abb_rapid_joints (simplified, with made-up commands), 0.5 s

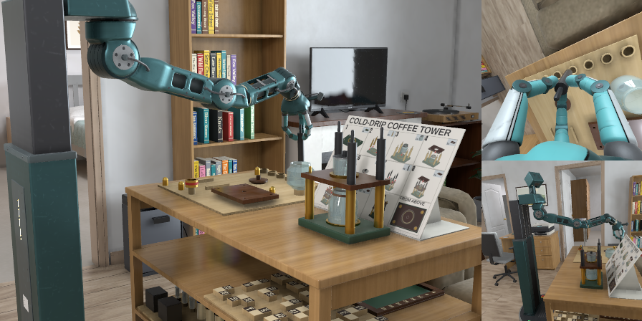R joints -5 66 38 28 -51 142, 795 122 998, 32 12 -94, -77 -55 -33, 16, tips 0 -15 152, 14 8 152, -15 9 152. Torso joints 632. Base. Camera -503 -1444 1273, 55 82 -18, 83 -56 -1
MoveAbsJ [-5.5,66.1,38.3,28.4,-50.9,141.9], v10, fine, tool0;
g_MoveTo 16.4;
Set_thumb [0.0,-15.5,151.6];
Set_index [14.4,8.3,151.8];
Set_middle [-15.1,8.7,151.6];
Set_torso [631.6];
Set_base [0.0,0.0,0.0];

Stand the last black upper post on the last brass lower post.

MoveAbsJ [-5.5,65.9,37.1,28.9,-49.6,141.1], v100, fine, tool0;
g_MoveTo 1.6;
Set_thumb [0.0,0.0,143.7];
Set_index [-6.4,-3.3,138.8];
Set_middle [4.9,-2.7,139.2];
Set_torso [682.1];
